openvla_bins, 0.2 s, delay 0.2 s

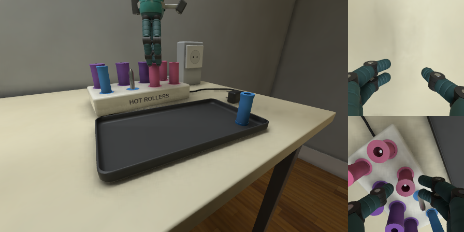R -52 -154 404, 1 92 40, 5 40 -91, 36, tips 0 -27 146, 12 26 147, -12 26 147. L -421 -33 53, 2 91 42, -54 -34 77, 46, tips 0 32 146, 12 -31 147, -12 -31 147. Base. Head -33 24. Camera 942, 0 -91 -41

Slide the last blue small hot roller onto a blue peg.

149 133 112 128 118 124 73 128 128 128 128 128 128 128 128 128 128 128 128 128 128 128 93 128 128 128 128 128 128 128 128 128 128 128 128 128 128
